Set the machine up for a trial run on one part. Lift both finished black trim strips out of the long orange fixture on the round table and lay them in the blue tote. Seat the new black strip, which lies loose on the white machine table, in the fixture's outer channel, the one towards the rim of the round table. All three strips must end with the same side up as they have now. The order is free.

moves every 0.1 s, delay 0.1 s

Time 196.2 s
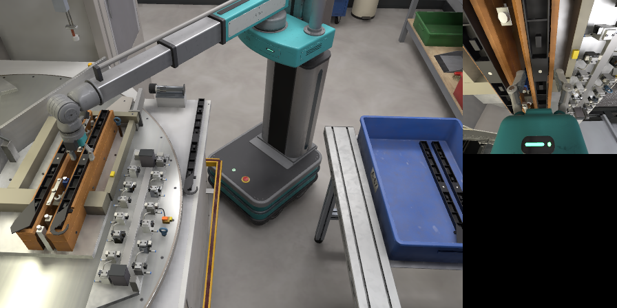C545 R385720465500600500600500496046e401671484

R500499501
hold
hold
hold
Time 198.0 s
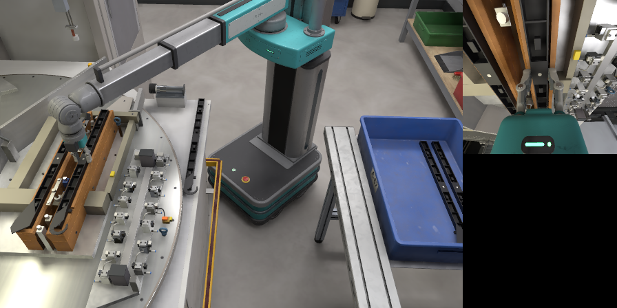C545 R384718465500600500600500495025e401668484

R501474501e500477500
R500477500e499478500
R500484500e499485500
hold
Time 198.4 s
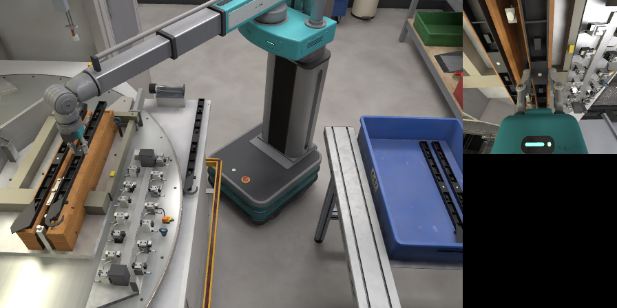C545 R385708465500600500600500495025e401659484

R500500500
hold
hold
hold
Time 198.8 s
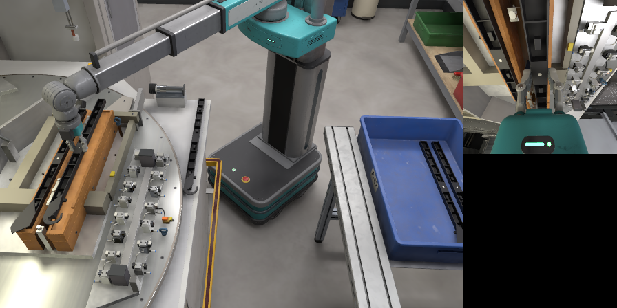C545 R385708465500600500600500495025e401659484

R512500501
R525500502
R540499503
R551499504
R561500504
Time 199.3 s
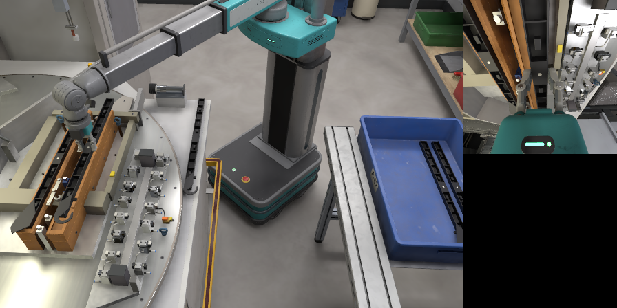C545 R397708466499600500600501495025e416659486

R567500505
R569500505
R569500505
R569499505500499499500
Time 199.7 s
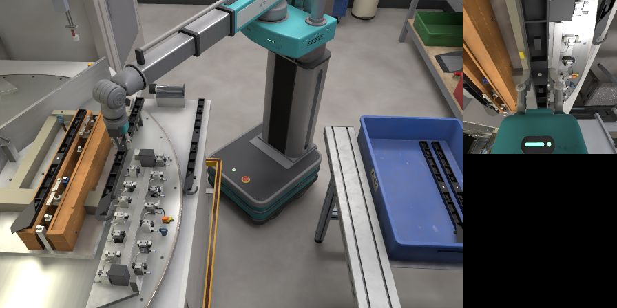C545 R422708468499600500600501495025e436659488

R569499505
R569500504500500499500
R569500504
R569500505
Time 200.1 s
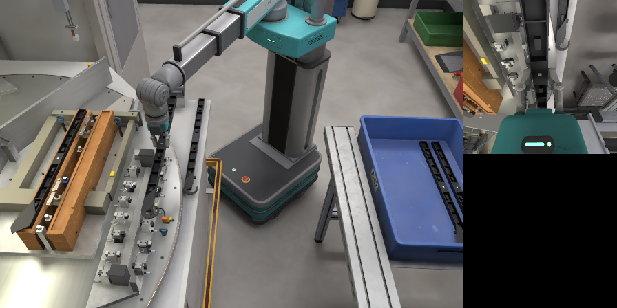C545 R451708470499600500600501495025e463659492

R569499505
R569499505
R568500504
R568500504
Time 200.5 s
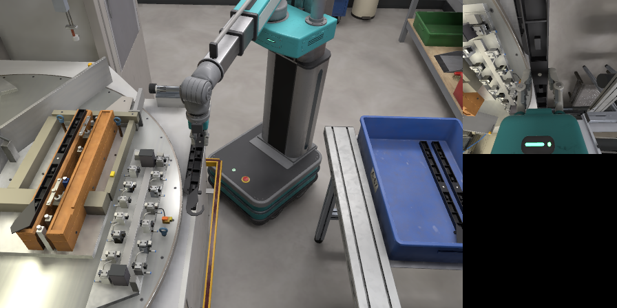C545 R485708473499600500600501495025e496659496

R569500505
R569500505
R568500505
R568500504
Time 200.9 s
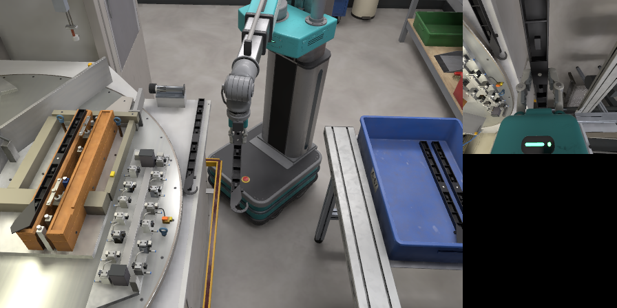C545 R510708474499600500600501495025e515659499

R569500504
R569500504
R569500505
R569500505
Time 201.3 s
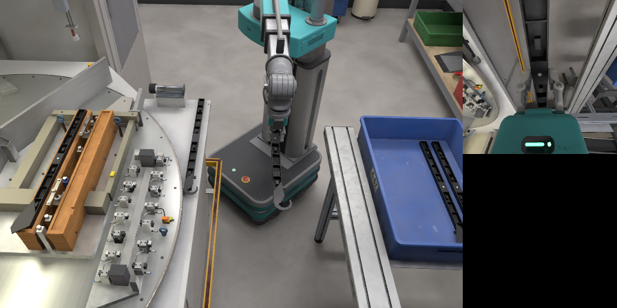C545 R540708476499600500600501495025e540659501

R569500504
R568500504
R568500504
R569500504
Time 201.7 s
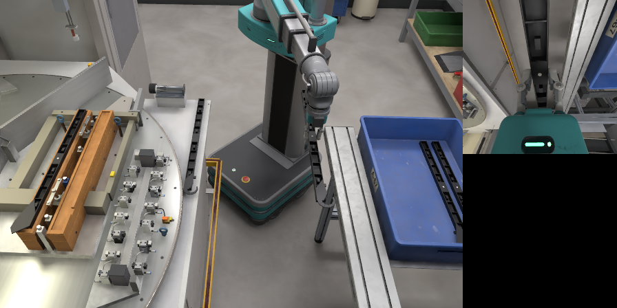C545 R573708479499600500600501495025e572659503

R569500504
R569500504
R569500504
R570500504
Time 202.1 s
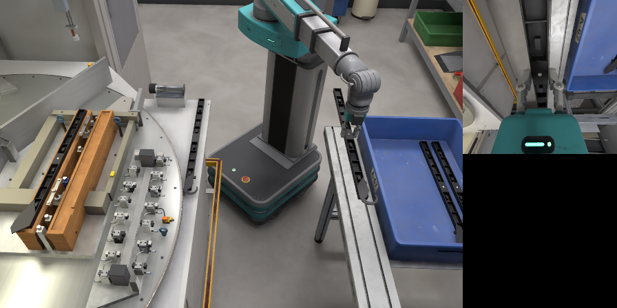C545 R603708481499600500600501495025e598659504

R569500504
R569500504
R569500504
R568500503
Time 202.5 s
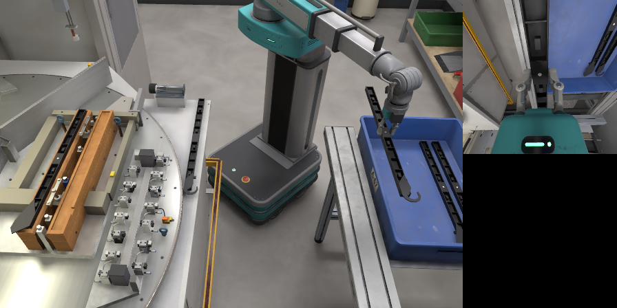C545 R629708483499600500600501495025e617659505

R568500503
R563500504
R555500504
R544500502
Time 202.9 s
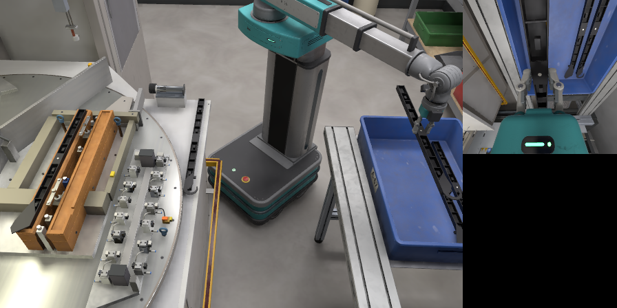C545 R657708485499600500600501495025e643659505

R534500501
R522500501
R513500501500500499500
R506500500
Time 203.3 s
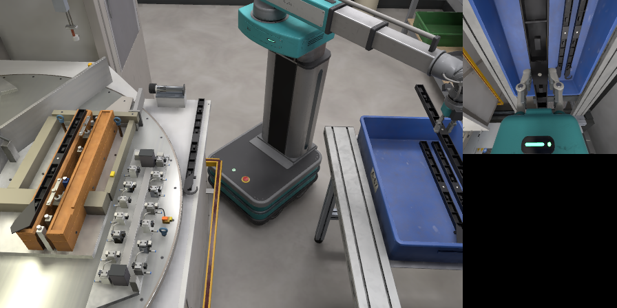C545 R672708486499600500600501495025e657659505

R503500500
hold
hold
hold
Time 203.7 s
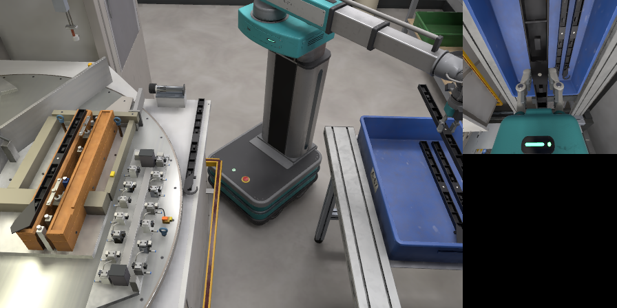C545 R674708486500600500600500495025e658659505

R499501500
R499504500e500504499
R500508500e500509500
R500513500e500513499
R500517500e500518500
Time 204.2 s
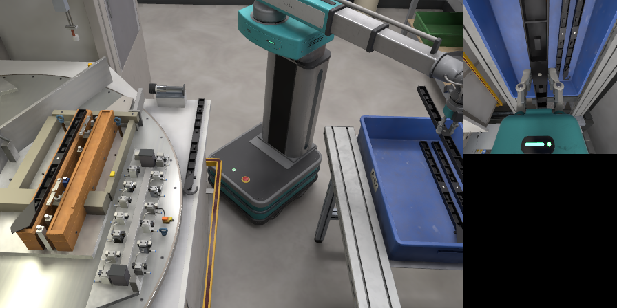C545 R674711486500600500600500495025e658662505

R500521500e500520500
R500525500e500522500
R500529500e500523500
R500528500e500522500
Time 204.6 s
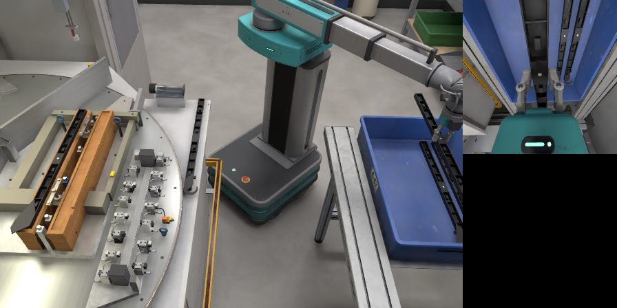C545 R674721486500600500600500495025e658672505

R500528500e500522500
R500529500e500522500
R500529500e500522500
R500528500e500522500
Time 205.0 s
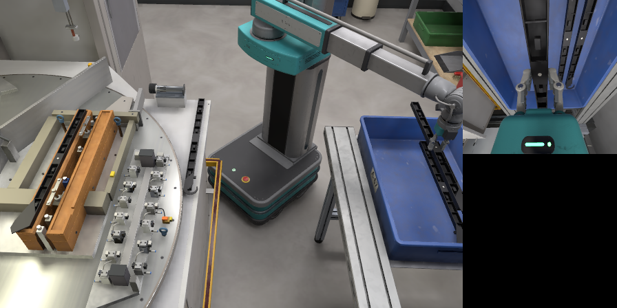C545 R674731486500600500600500495025e658682505

R500528500e500522500
R500528500e500522500
R500528501e500522500
R499528501e500522500
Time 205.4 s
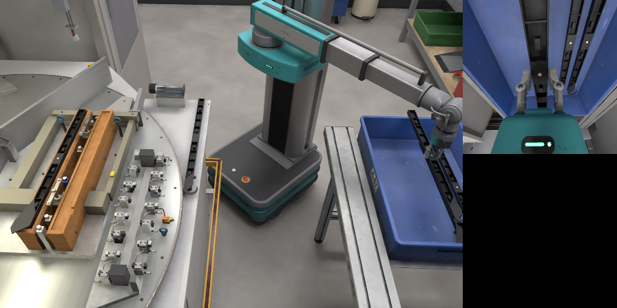C545 R674741486500600500600500495025e658692505

R499528500e500522499
R500528500e500522499
R500529500e501522499
R500529500e500522499
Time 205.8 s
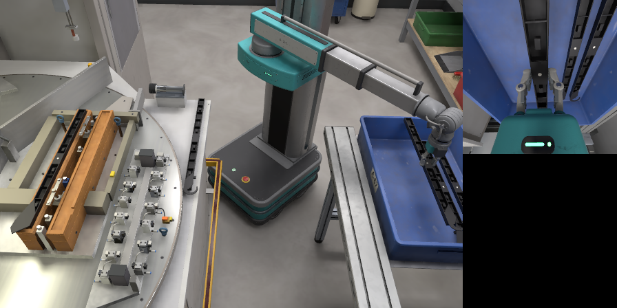C545 R674749486500600500600500495025e658699505

R500528500e500522499
R500528500e500522499
R500528500e500522499
R500528500e500522499
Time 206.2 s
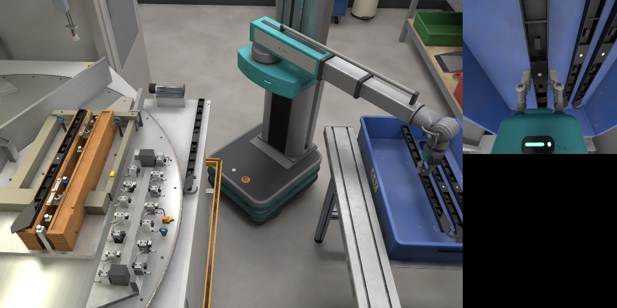C545 R674761486500600500600500495025e658712505

R500528500e500522499
R500528500e500522499
R500527500e500522499
R500524500e500522499
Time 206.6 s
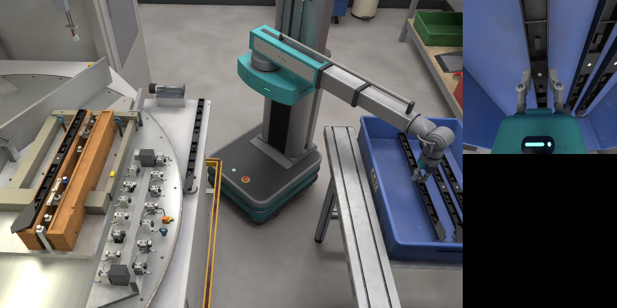C545 R674771486500600500600500495025e658722505

R500520500e500521500
R500514500e500515500
R500507500e500508500
hold
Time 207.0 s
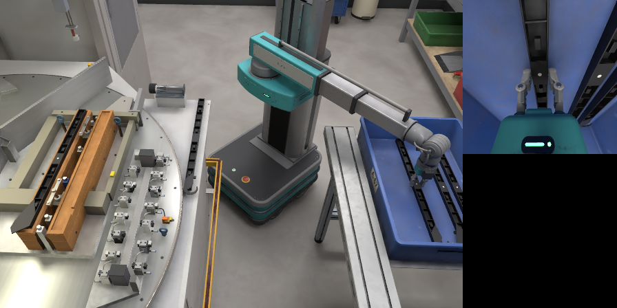C545 R674777486500600499600500495025e658728505

hold
R500501500501500500521
R500502500
hold
